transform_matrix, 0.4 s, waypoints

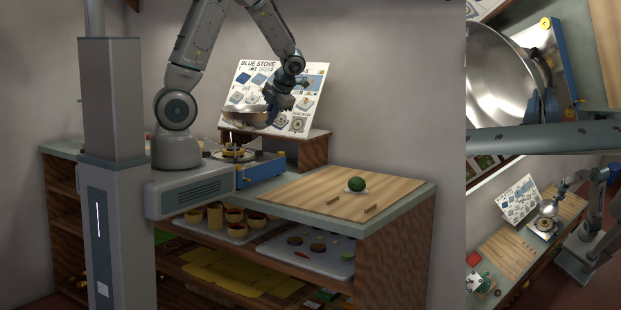R 456 -24 222, 9 46 -88, -18 -86 -47, 6. Base. Camera -896 -1044 508, 73 64 -23, 66 -75 0
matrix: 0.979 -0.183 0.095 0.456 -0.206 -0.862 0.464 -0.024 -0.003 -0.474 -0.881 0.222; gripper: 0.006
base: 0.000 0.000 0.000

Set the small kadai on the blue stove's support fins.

matrix: 0.991 -0.117 0.060 0.441 -0.132 -0.866 0.483 0.038 -0.005 -0.487 -0.874 0.189; gripper: 0.000
